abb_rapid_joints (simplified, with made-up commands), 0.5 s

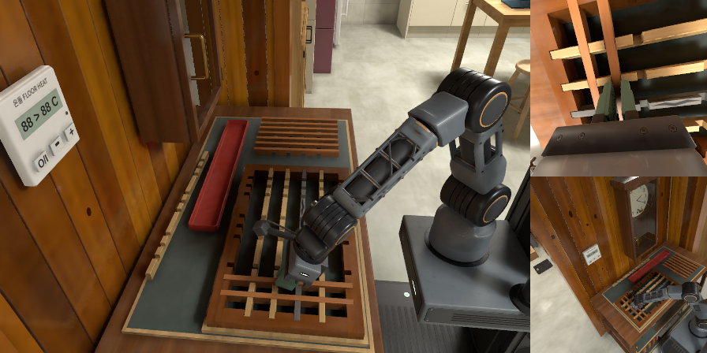R joints -35 18 106 -23 38 51, 492 251 831, 42 0 -91, 1 -100 0, 11. Torso joints 308. Camera 455 761 1488, 11 -79 -61, -99 -12 -3
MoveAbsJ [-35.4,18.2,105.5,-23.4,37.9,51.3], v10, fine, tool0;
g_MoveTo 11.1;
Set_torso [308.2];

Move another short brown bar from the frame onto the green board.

MoveAbsJ [-35.4,16.1,103.4,-21.5,41.8,48.9], v60, fine, tool0;
g_MoveTo 0.1;
